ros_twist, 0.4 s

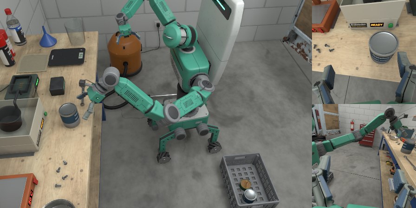R 399 -68 1028, -5 99 -9, 99 4 -10, 116. L 702 437 1042, 74 11 -67, 15 -99 0, 116. Base. Camera 554 1339 1998, -15 -66 -74, -97 22 0

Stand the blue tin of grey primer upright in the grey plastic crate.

right_twist: {linear: {x: -0.001, y: -0.006, z: 0.000}, angular: {x: 0.01, y: 0.00, z: 0.00}}
right_gripper: {position: 0.116}
left_twist: {linear: {x: -0.001, y: -0.006, z: 0.003}, angular: {x: 0.01, y: 0.00, z: 0.00}}
left_gripper: {position: 0.116}
cmd_vel: {linear: {x: 0.056, y: -0.024}, angular: {z: -0.173}}
